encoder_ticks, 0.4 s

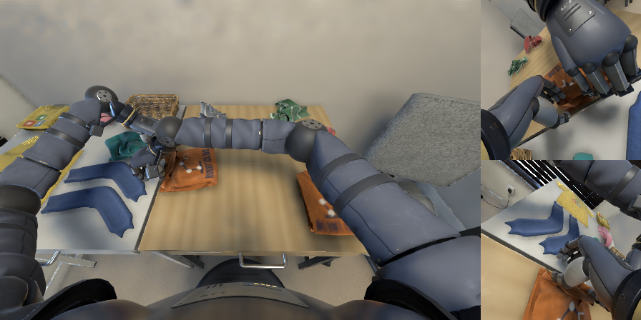R joints 79 -10 -90 77 80 -49 -1, 411 281 867, 0 7 -100, 4 100 7, 31, tips 15 24 125, 21 70 125, 4 70 125, -12 70 122, -28 72 109. L joints 53 51 -44 83 100 -89 -67, 531 283 867, 0 0 -100, 1 100 0, 31, tips 15 -24 124, 21 -69 125, 4 -69 125, -12 -70 121, -28 -72 109. Torso joints 621. Base. Head 0 52. Camera 125 0 1326, 61 0 -79, 0 -100 0
2946,1930,1028,2919,2953,1492,2037,31,15,24,125,21,70,125,4,70,125,-12,70,122,-28,72,109,2656,2630,1552,2989,3189,1041,1282,31,15,-24,124,21,-69,125,4,-69,125,-12,-70,121,-28,-72,109,621,0,0,2048,2049,2640

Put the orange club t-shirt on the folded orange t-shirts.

2946,1929,1028,2918,2953,1492,2037,31,15,24,125,21,70,125,4,71,125,-12,70,122,-28,72,109,2653,2642,1560,2978,3194,1037,1271,41,15,-19,124,21,-75,125,4,-75,125,-12,-75,121,-28,-77,109,621,0,0,2048,2047,2640
